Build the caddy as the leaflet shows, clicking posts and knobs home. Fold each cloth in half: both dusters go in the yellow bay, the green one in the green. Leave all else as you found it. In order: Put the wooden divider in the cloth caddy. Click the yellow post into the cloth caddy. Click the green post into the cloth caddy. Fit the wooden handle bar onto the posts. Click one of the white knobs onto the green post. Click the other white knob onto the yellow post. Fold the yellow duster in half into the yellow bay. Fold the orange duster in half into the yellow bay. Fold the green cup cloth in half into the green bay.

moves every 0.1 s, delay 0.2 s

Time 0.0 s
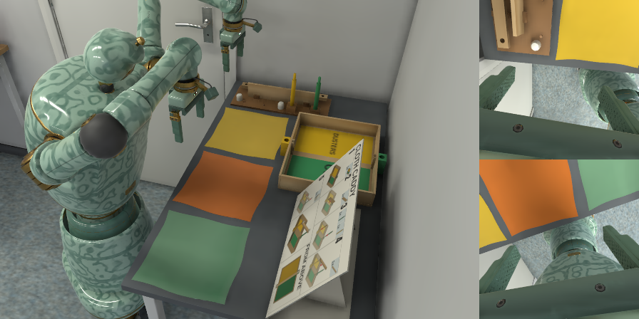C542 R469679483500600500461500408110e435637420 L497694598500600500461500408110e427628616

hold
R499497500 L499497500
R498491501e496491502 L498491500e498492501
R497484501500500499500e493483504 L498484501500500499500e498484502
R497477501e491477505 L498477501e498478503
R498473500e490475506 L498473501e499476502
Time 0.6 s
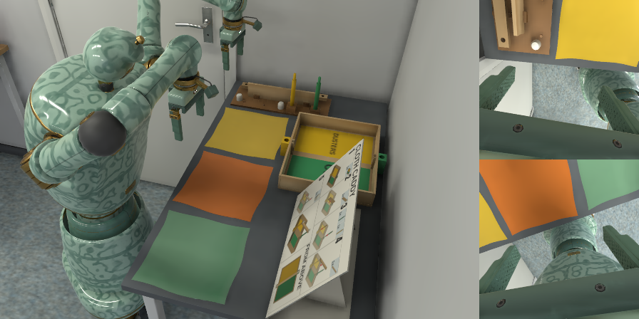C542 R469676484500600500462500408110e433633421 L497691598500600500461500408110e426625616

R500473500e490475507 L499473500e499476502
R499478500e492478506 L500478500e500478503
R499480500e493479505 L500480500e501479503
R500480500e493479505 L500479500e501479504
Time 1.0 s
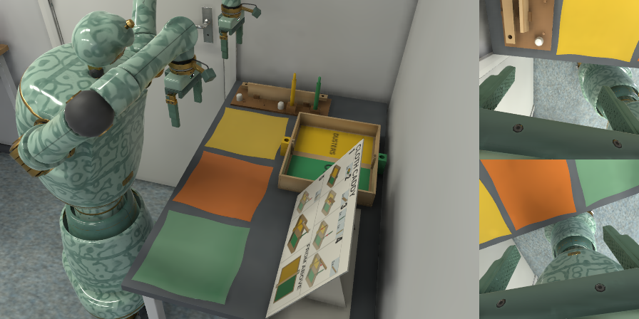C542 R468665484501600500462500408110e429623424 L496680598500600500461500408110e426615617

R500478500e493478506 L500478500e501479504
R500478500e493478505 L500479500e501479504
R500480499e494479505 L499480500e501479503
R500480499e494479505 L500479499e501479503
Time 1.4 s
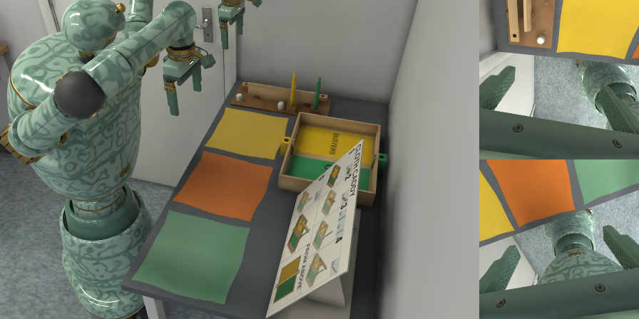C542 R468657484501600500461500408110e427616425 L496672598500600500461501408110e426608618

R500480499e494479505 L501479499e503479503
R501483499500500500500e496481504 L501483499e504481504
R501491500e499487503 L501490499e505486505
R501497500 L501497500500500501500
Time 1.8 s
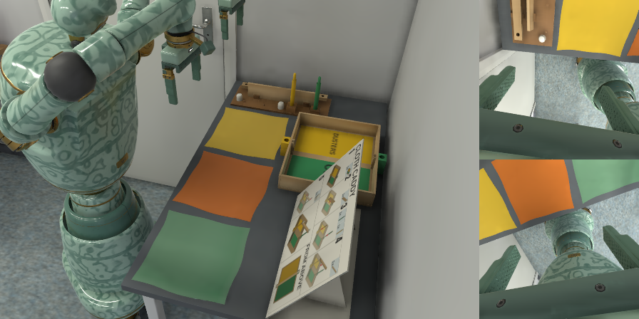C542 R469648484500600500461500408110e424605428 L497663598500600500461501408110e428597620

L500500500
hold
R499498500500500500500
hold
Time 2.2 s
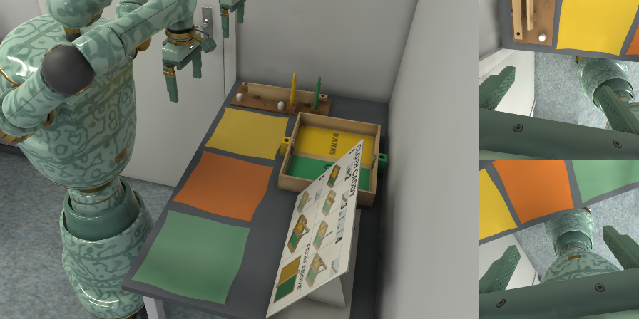C542 R469648483500600500461500408110e424603428 L497663597499600500461500408110e429596621

R499499500
B503499500
B506498500
B510497500
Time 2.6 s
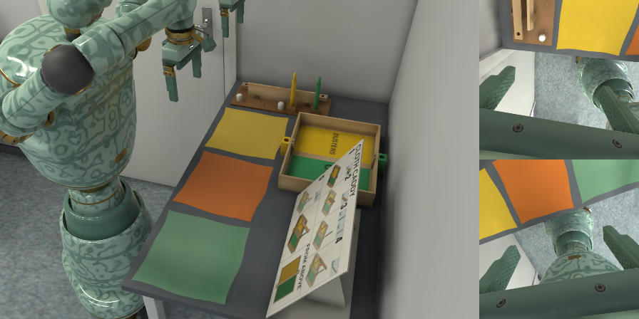C542 R469647483500600500461500408110e424603427 L497662597499600500461500408110e429596620

B514497500
B517496501
B520495501
B523494500
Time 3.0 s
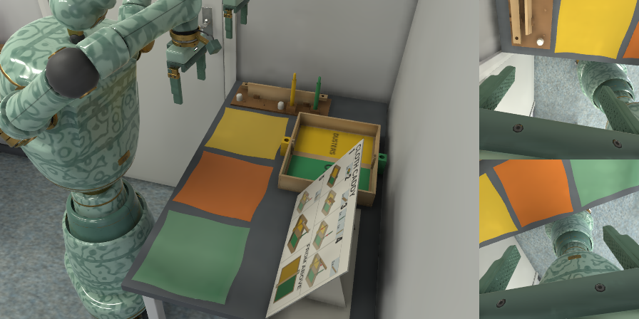C542 R474647480500600500462500408110e429603424 L501662594499600500461500408110e433596617

B525493500
B526493501
B528493501
B529493500
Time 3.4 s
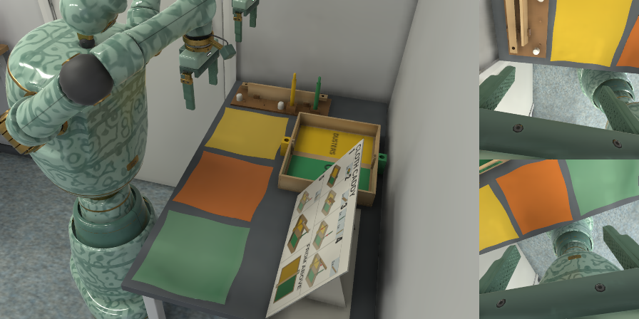C542 R481647474500600500462500408110e435603419 L509662588499600500462500408110e440596612

B530492500
B529492501
B528492501
B527493500
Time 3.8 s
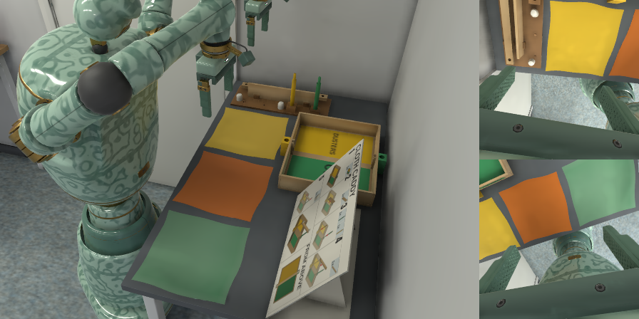C542 R493648466500600500462500408110e447603410 L520662580499600500462500408110e452596603

B526494500
B524494500
B522494501
B518495501
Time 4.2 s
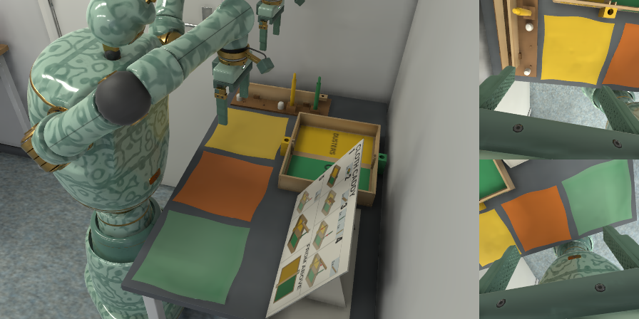C542 R501647460500600500462500408110e454603405 L528662574499600500462500408110e459596597

B515496500
B512497500
B508498500
B504499500
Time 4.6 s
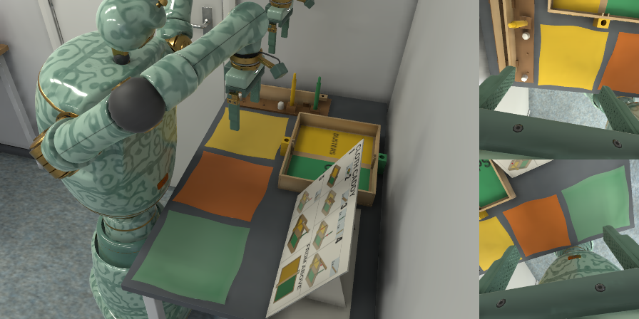C542 R507647455500600500462500407110e462603399 L534662569499600500462500408110e466596592

hold
hold
hold
hold
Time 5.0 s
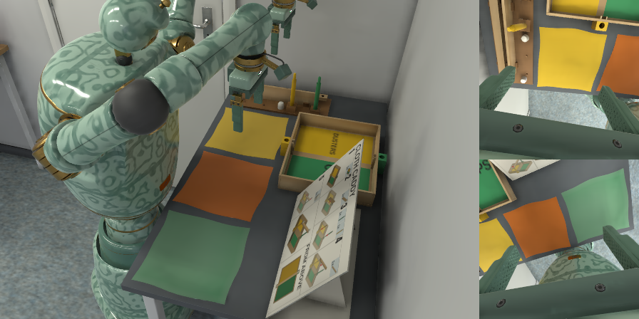C542 R508647454500600500462500407110e463603398 L535662569499600500462500408110e467596591

hold
Le503513513
Le507527524
L499500501e509534527
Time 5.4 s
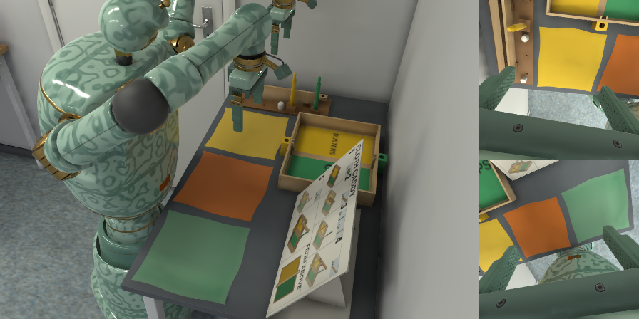C542 R508647454500600500462500407110e463603398 L535662568499600500462500408110e467598593

Le511535524
Le513536521
L500500501e515535518
L500500501e514531513
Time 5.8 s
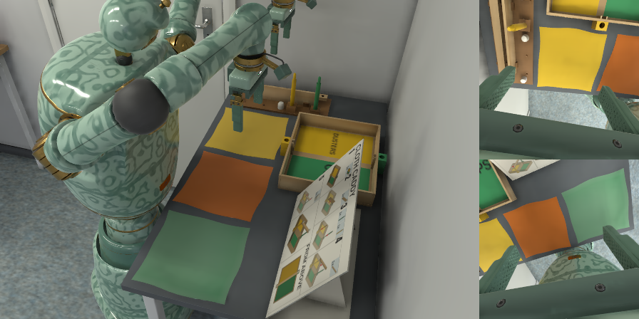C542 R508647454500600500462500407110e463603398 L535662568500600500462500407110e470608601

Le509519507
hold
hold
hold
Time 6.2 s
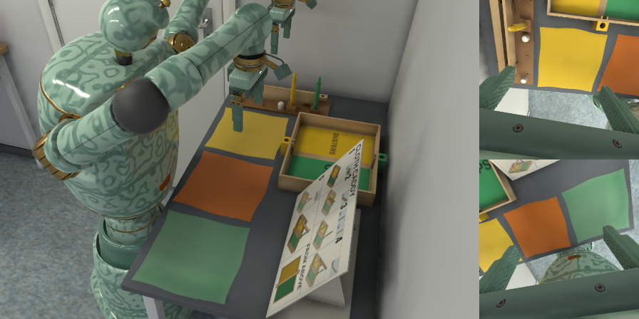C542 R508647454500600500462500407110e463603398 L535662568500600500462500407110e475621607

hold
L500508510500499498460
L499518520499499497460
L499527528498498495460
L499532533498497494460
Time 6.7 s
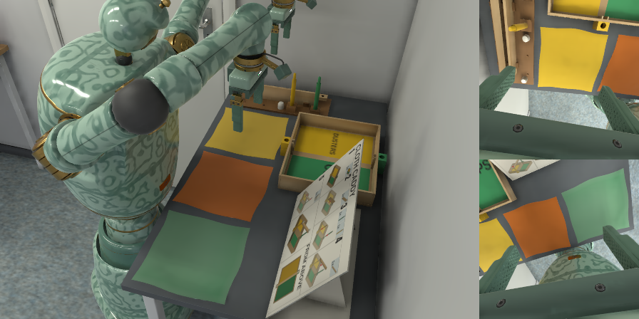C542 R508647454500600500462500407110e463603398 L535665571501600500463501407093e473625610

L499534536498497493461
L499535537498497493500
L499536538497497493500
L499536538497497493500
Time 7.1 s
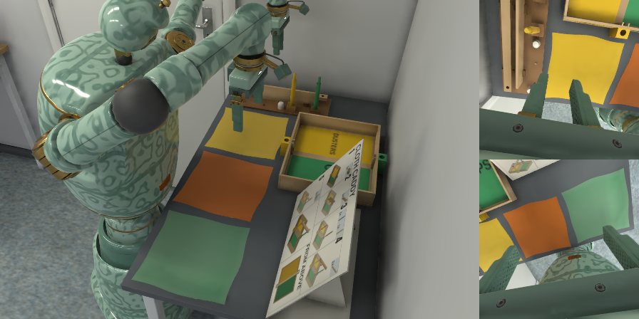C542 R508647454500600500462500407110e463603398 L535676583509600497465500406030e464632613

L499536538498496493500
L500537536498496493500
L505539532498497494500
L510541527499498495500e500518502
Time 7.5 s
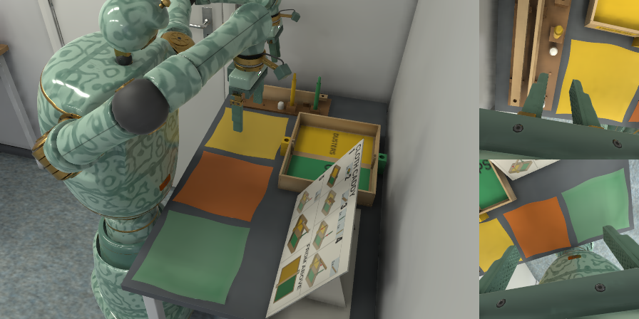C542 R508647454500600500462500407110e463603398 L535694600521598494470500405030e451640615

L517540516499498496500e512517502
L521538507e519514502
L519530501e521509501
L515522498501499499500
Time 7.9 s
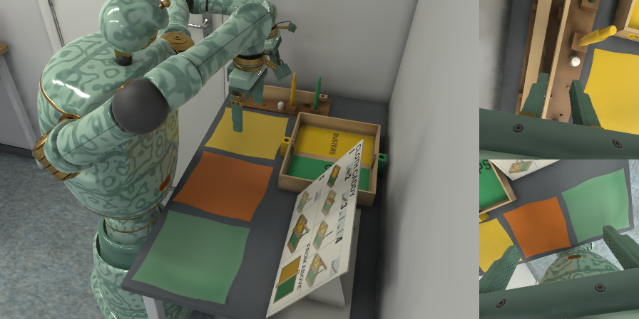C542 R508647454500600500462500407110e463603398 L540711610527596492472499404030e454647616

L508511498
L503503499
hold
hold
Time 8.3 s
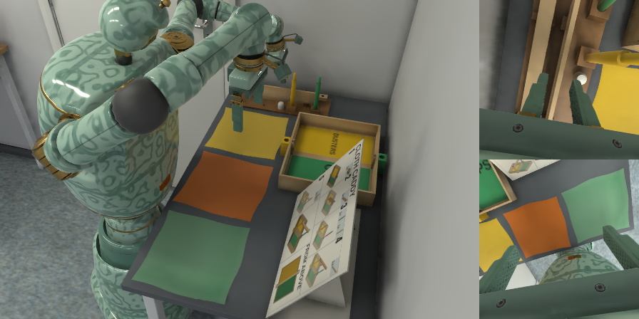C542 R508647454500600500462500407110e463603398 L546719609528596493473500404030e459649616

hold
hold
L500510498499500500500
L501522496
L502529496499499500500
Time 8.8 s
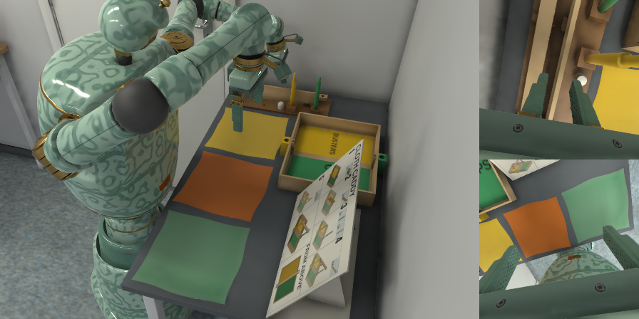C542 R508647454500600500462500407110e463603398 L546719609528596492473500404030e460649616

L502529497
L500524498
L499517500
L499510500
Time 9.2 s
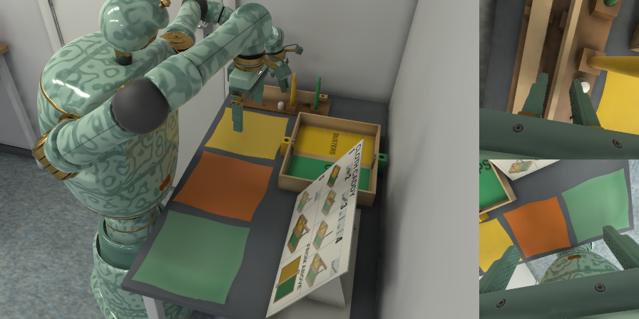C542 R508647454500600500462500407110e463603398 L547731608528596491474499404030e464650616

L499505500500500500470
L500502500
L500501500
hold
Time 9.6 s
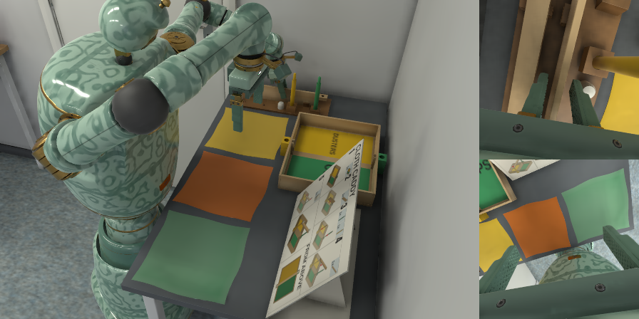C542 R508647454500600500462500407110e463603398 L547735608528596491474499404009e465651616

hold
hold
hold
L499490500e495503501
L499478500
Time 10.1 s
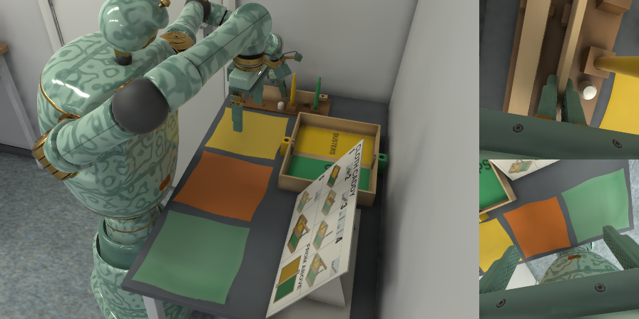C542 R508647454500600500462500407110e463603398 L547735608528595491473499404007e465651616

L499464500
L499455499
L500449500
L500446500500501501500e491495500
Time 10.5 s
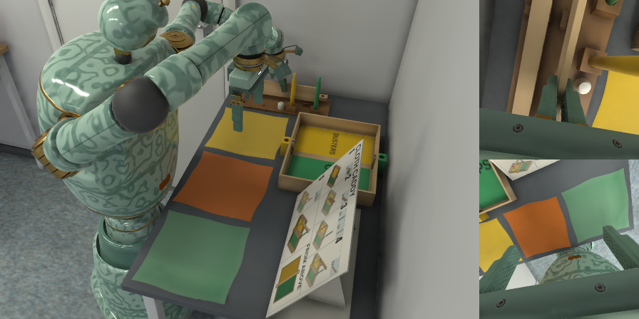C542 R508647454500600500462500407110e463603398 L546727608528595491474499403007e462650616

L500444501
L501446498
L504452489
L509462477
